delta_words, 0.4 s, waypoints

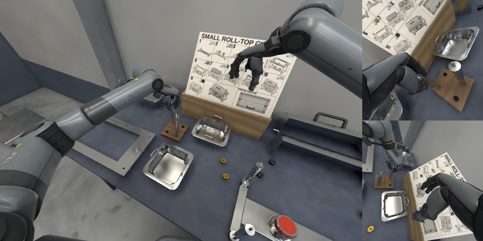R 210 249 437, 0 100 0, -40 0 92, 69, tips 17 4 124, 27 89 125, 6 89 125, -13 40 66. L -44 458 545, -1 100 1, -84 0 -54, 14, tips 17 -31 123, 25 -61 124, 6 -62 124, -13 -41 57. Base. Camera 603, 0 71 70, 100 0 0

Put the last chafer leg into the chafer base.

R left 19 down 11 away 1 ccw 1 close 8t501507500i500497500m500496499r500500500 L up 21 tipaway 0 close 14t502481493i499510497m500510496r500500500 B500500500
